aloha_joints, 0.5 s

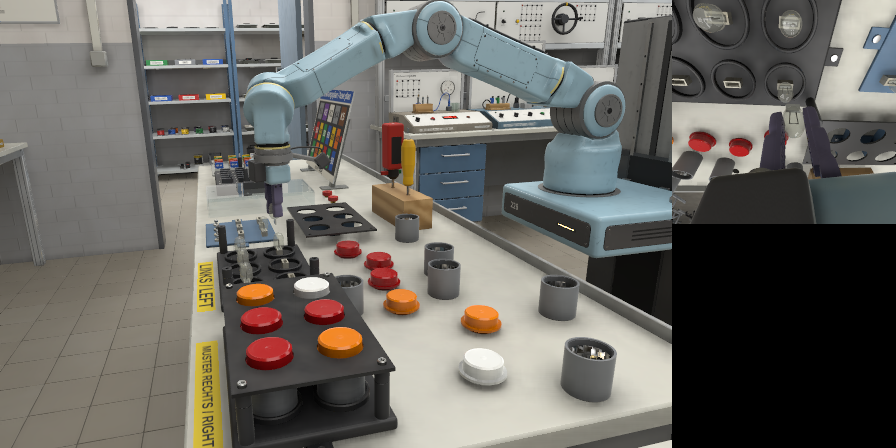R joints -3 62 3 56 -24 74 -31, 739 49 102, 0 -2 -100, 29 -96 2, 18. Torso joints 523. Base. Camera 831 952 335, -21 -94 -28, -97 23 -3
[-0.058, 1.083, 0.045, 0.970, -0.423, 1.287, -0.548, 0.25, 0.523, 0.000, 0.000, 0.000]

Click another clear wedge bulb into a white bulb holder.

[-0.173, 1.145, 0.042, 0.936, -0.409, 1.256, -0.426, 0.14, 0.523, 0.000, 0.000, 0.000]
